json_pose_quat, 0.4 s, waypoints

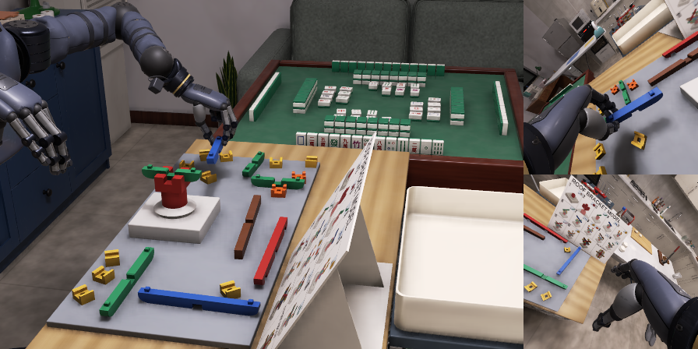R 424 -334 329, 0 0 -100, 100 0 0, 96, tips 15 -12 123, 21 106 124, 4 106 125, -13 107 122, -28 104 102. L 484 309 114, 17 2 -99, -97 -15 -17, 11, tips 15 -32 124, 24 -58 126, 6 -58 125, -10 -41 58, -21 -40 53. Camera 1033 -1199 743, -26 87 -41, 96 28 -2
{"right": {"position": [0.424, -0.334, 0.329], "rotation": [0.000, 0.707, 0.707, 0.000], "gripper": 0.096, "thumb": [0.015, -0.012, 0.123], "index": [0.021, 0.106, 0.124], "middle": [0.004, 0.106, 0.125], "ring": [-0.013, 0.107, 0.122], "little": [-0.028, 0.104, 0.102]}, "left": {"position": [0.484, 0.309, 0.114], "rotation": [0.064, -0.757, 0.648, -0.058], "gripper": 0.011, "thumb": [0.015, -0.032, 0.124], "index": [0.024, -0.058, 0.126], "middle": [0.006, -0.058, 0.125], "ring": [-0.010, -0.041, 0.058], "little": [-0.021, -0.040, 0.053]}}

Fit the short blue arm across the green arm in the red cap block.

{"left": {"position": [0.474, 0.224, 0.158], "rotation": [0.054, -0.742, 0.666, -0.049], "gripper": 0.000, "thumb": [0.017, -0.050, 0.118], "index": [0.023, -0.049, 0.122], "middle": [0.005, -0.051, 0.122], "ring": [-0.010, -0.041, 0.057], "little": [-0.021, -0.041, 0.052]}}
